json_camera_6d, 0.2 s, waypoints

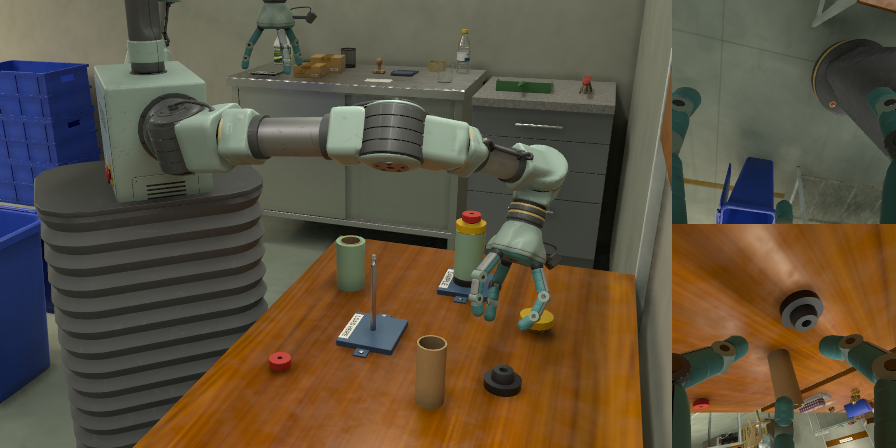R 257 143 1113, -30 95 -11, 6 -9 -99, 68, tips 0 -42 146, 36 21 146, -36 21 147. L -148 -401 1762, 1 93 36, 37 33 -87, 142, tips 0 82 147, 71 -41 147, -71 -41 147. Base. Camera 635, -1 -93 -36
{"right": {"position": [0.257, 0.143, 1.113], "rotation": [0.951, 0.308, 0.025, 0.057, -0.093, -0.994], "gripper": 0.068, "thumb": [0.000, -0.042, 0.146], "index": [0.036, 0.021, 0.146], "middle": [-0.036, 0.021, 0.147]}, "left": {"position": [-0.148, -0.401, 1.762], "rotation": [0.930, -0.139, 0.341, 0.368, 0.332, -0.869], "gripper": 0.142, "thumb": [0.000, 0.082, 0.147], "index": [0.071, -0.041, 0.147], "middle": [-0.071, -0.041, 0.147]}, "base": [0.000, 0.000, 0.000]}

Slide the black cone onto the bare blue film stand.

{"right": {"position": [0.266, 0.156, 1.102], "rotation": [0.954, 0.295, 0.062, 0.095, -0.101, -0.990], "gripper": 0.067, "thumb": [0.000, -0.041, 0.146], "index": [0.036, 0.021, 0.147], "middle": [-0.036, 0.021, 0.147]}, "left": {"position": [-0.148, -0.401, 1.763], "rotation": [0.930, -0.140, 0.340, 0.368, 0.332, -0.869], "gripper": 0.142, "thumb": [0.000, 0.082, 0.147], "index": [0.071, -0.041, 0.147], "middle": [-0.071, -0.041, 0.147]}, "base": [0.000, 0.001, 0.001]}
